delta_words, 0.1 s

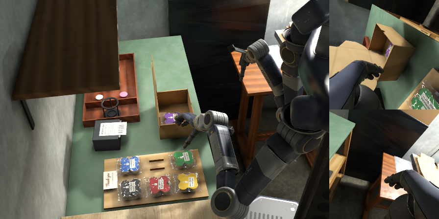R 307 1087 1396, -16 99 4, 17 -1 99, 96, tips 15 -12 123, 21 106 124, 4 106 125, -13 107 122, -28 104 102. L 28 1123 1041, -55 84 -3, 7 1 -100, 96, tips 15 12 123, 21 -106 124, 4 -107 126, -13 -107 121, -28 -104 102. Base. Camera 1250, -3 69 73, 100 4 0

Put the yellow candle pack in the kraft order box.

R right 0 tipaway 0 L right 11 down 9 near 49 tipaway 0t500500500i500500500m500500500r500500500l500500501 B500500500
